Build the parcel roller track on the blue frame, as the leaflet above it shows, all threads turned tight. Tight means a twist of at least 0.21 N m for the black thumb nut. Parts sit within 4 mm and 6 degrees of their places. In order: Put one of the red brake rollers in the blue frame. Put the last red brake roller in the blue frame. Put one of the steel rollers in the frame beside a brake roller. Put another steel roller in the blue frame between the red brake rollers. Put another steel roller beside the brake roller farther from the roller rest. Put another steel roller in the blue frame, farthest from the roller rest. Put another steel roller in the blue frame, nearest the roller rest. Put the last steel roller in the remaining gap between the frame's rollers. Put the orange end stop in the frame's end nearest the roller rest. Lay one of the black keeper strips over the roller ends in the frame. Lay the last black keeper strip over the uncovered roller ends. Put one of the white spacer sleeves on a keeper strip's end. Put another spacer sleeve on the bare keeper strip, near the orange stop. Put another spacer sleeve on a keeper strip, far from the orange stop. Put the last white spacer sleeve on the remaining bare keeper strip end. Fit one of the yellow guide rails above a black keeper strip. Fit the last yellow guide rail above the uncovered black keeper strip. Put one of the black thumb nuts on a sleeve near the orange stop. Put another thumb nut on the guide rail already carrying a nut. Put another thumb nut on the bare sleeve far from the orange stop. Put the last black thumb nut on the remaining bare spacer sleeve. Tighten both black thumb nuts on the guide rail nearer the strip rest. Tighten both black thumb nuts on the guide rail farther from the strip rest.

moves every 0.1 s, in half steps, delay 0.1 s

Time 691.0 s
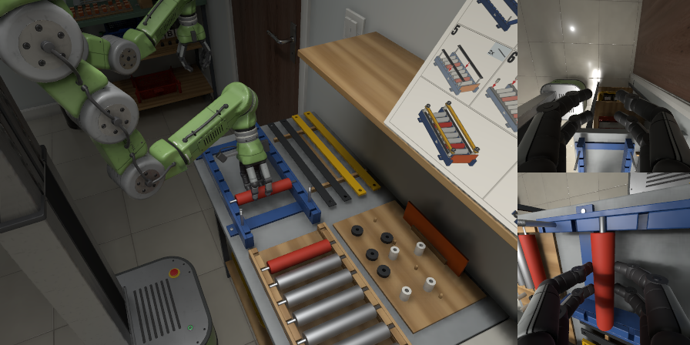C543 R492686432515592464466539586025t518480646i518521646m482521646r482480646e427636401 L437657565500600500592500538033t518525647i518475647m482475647r482525647e394617505

hold
R498498498
hold
Rt500519492i500473488m500473488r500525489
Rt500506498i500490497m500490497r500509497
Rt500499500i500501500m500501500r500499500
Rt500499500i500501500m500501500r500499500
Rt500499500i500501500m500501500r500499500
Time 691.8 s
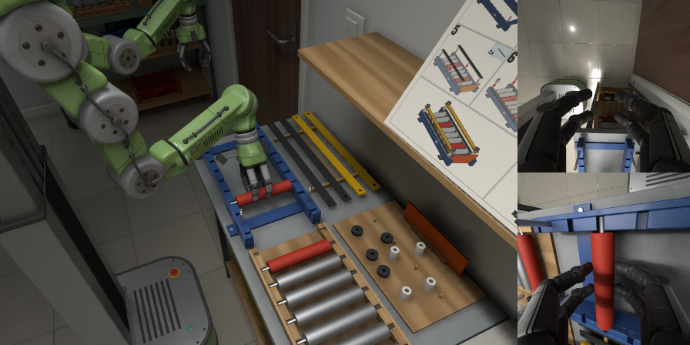C543 R491686432515592464466539586030t518478647i518523647m482523647r482478646e427636401 L437657565500600500592500538033t518525647i518475647m482475647r482525647e394617505

Rt500498500i500502500m500501500r500498500
Rt500497500i500502500m500502500r500497500
Ri500502500m500502500r500498500
hold
hold
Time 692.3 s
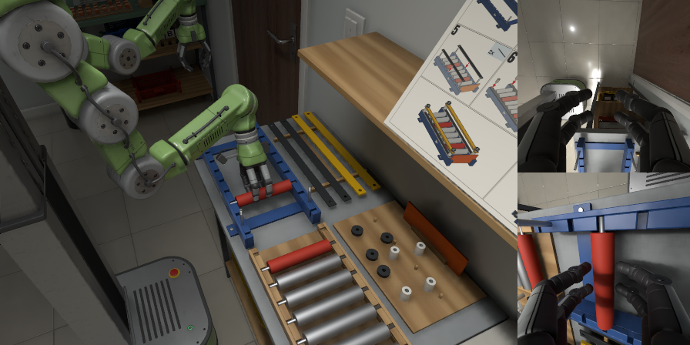C543 R491686432515592464466539586035t518475647i518526647m482526647r482475646e427636401 L437657565500600500592500538033t518525647i518475647m482475647r482525647e394617505

Rr500499500
R498490500t500499500
R496480504
R497468506
R498460500
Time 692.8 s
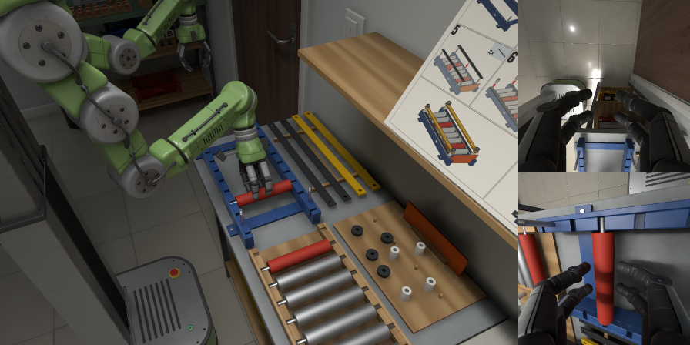C543 R491682433515592464466539586036t518474647i518526647m482526647r482474646e427636402 L437657565500600500592500538033t518525647i518475647m482475647r482525647e394617505

R508462473
R521468444
R529482423
R534494412
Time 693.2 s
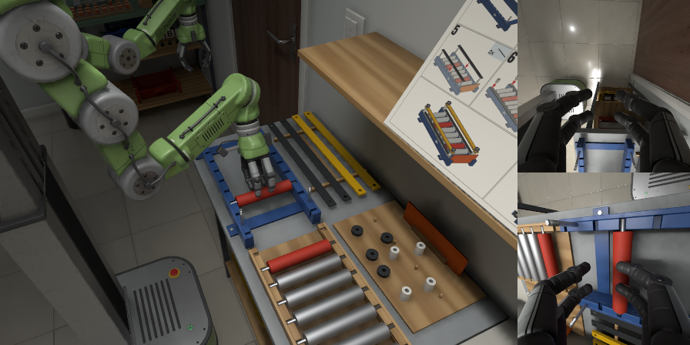C543 R495676423515592464466539586036t518474647i518526647m482526647r482474646e427636399 L437657565500600500592500538033t518525647i518475647m482475647r482525647e394617505

R536502408498500500500
R534506408
R534510412
R532514415
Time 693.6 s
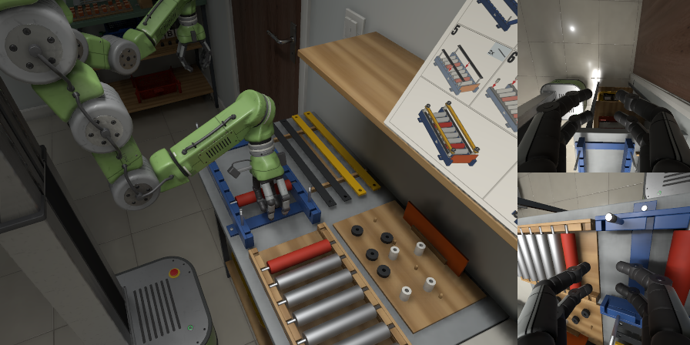C543 R503677403514592464466539586036t518474647i518526647m482526647r482474646e426637394 L437657565500600500592500538033t518525647i518475647m482475647r482525647e394617505

R532518417
R529522421
R522520438
R514514459
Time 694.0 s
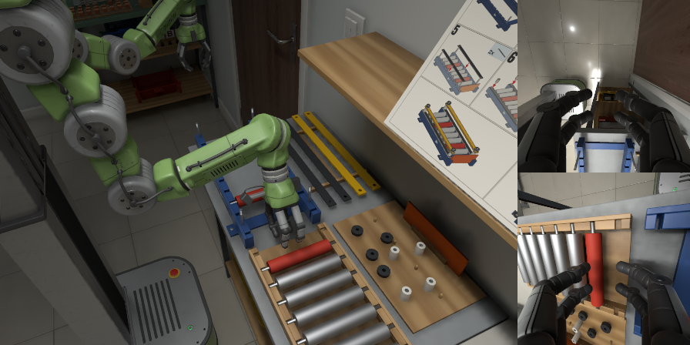C543 R509682387514592464466539586036t518474647i518526647m482526647r482474646e427637391 L437657565500600500592500538033t518525647i518475647m482475647r482525647e394617505

R506506481
R499502494
hold
hold
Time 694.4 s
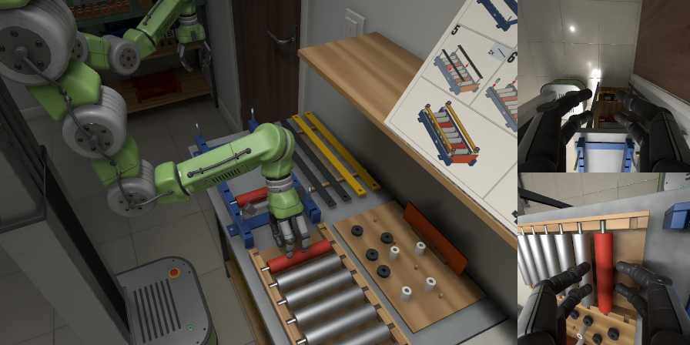C543 R510683384514592464466539585036t518474647i518526647m482526647r482474646e427637391 L437657565500600500592500538033t518525647i518475647m482475647r482525647e394617505

hold
hold
R500502498
R502508498
R502514496
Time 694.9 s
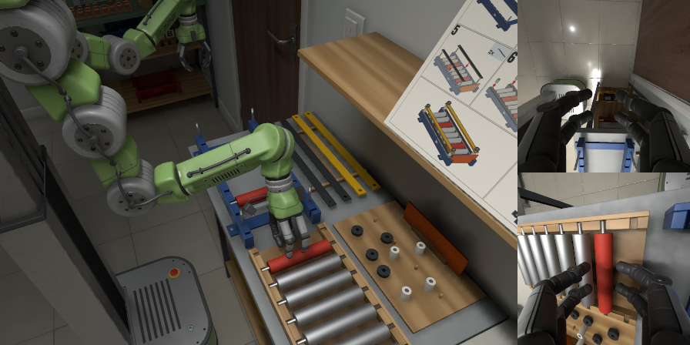C543 R511683384515592463466539585036t518474647i518526647m482526647r482474646e427637391 L437657565500600500592500538033t518525647i518475647m482475647r482525647e394617505

R501520492
R503526490
R503526490
R501520492
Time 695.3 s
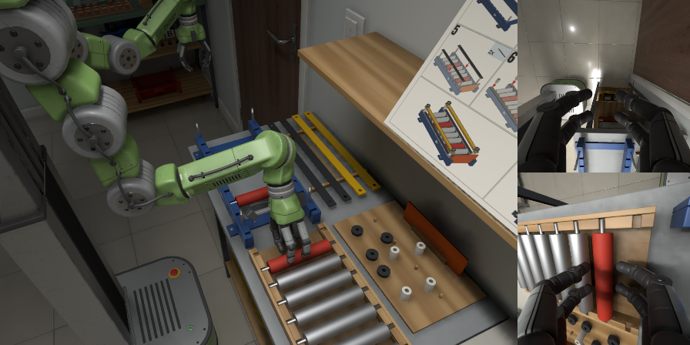C543 R511688383514592463466539585036t518474647i518526647m482526647r482474646e427637390 L437657565500600500592500538033t518525647i518475647m482475647r482525647e394617505

R501512494
R500504496
hold
R498500498
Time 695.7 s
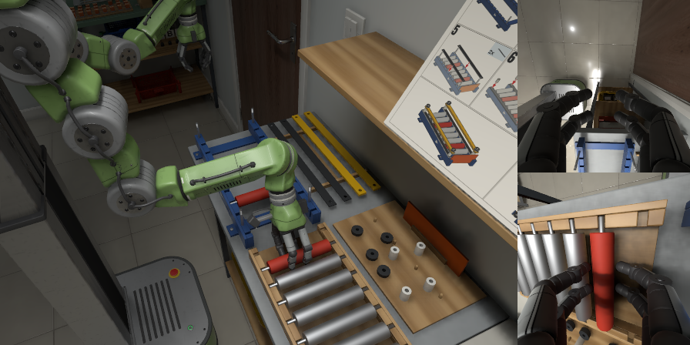C543 R512691382515592463466539585036t518474647i518526647m482526647r482474646e427637390 L437657565500600500592500538033t518525647i518475647m482475647r482525647e394617505

hold
Rt500503500i500497500m500497500r500502500
Rt500509500i500495500m500495500r500508500
Rt500505500i500495500m500495500r500509500
Rt500500499i500495500m500495500r500501500
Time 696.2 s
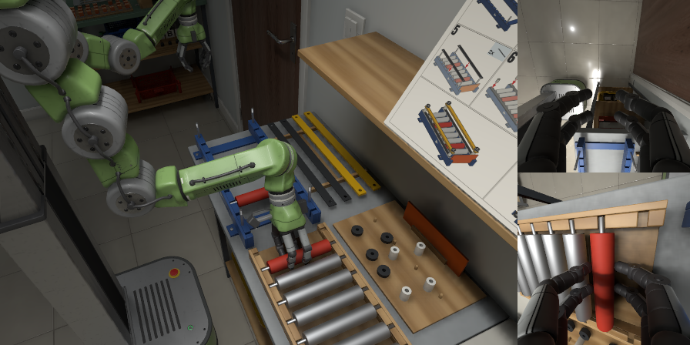C543 R512691382515592463466539585029t518478647i518523647m482523647r482478647e427637390 L437657565500600500592500538033t518525647i518475647m482475647r482525647e394617505

R498498498t500509496i500486495m500486495r500511496
Rt500519493i500474489m500473489r500524490
R500498498t500527488i500465482m500465482r500535482
Ri500466483r500534483
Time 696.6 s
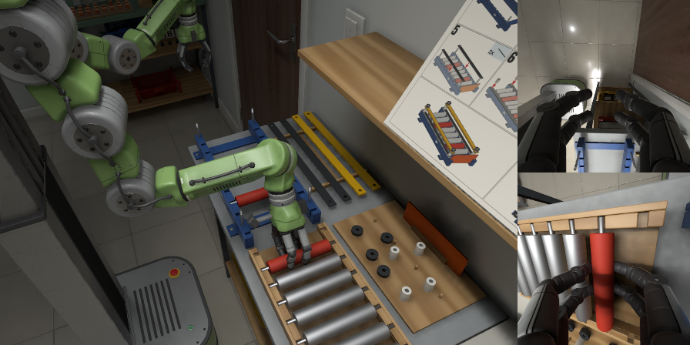C543 R512691382514592464466539585026t518479646i518521646m482521646r482479646e427637390 L438657565500600500592500538033t518525647i518475647m482475647r482525647e394617505

Rt500524489
R498488502
R497476506
R490456519
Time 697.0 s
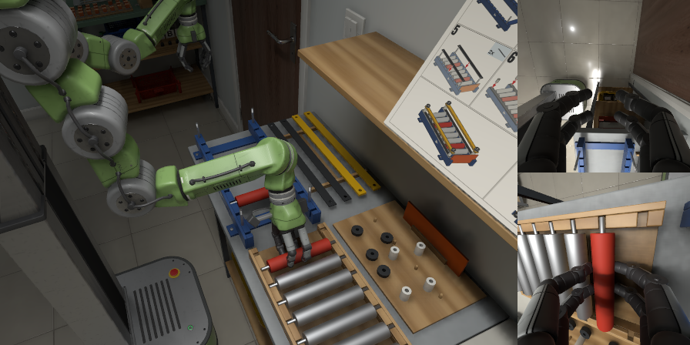C543 R512688382515592463466539585025t518480646i518521646m482521646r482480646e427637390 L438657565500600500592500538033t518525647i518475647m482475647r482525647e394617505

R483438534
R478426546
R475422557
R472432565
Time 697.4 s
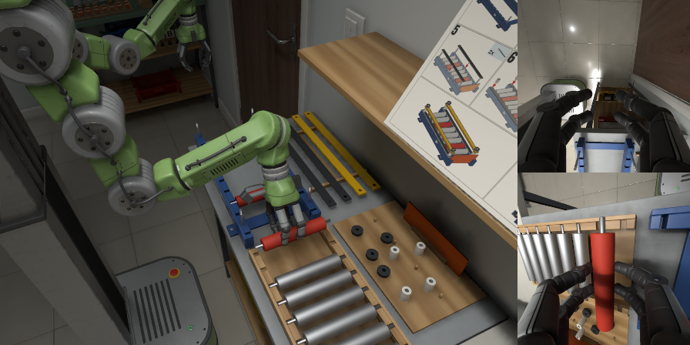C543 R508676390515592464466539585025t518480646i518521646m482521646r482480646e427637391 L437657565500600500592500538033t518525647i518475647m482475647r482525647e394617505

R472448567
R476468563
R477488556
R479498552
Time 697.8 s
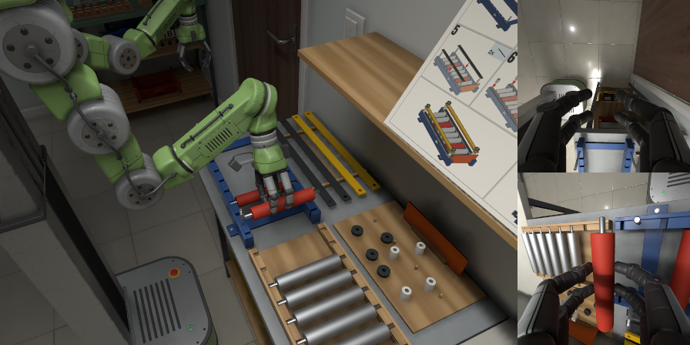C543 R502666406515592463466540585025t518480646i518521646m482521646r482480646e428637396 L438657565500600500592500538033t518525647i518475647m482475647r482525647e394617505

R475500559
R467500575
R460504588
R460510592e494514521 Le502508504
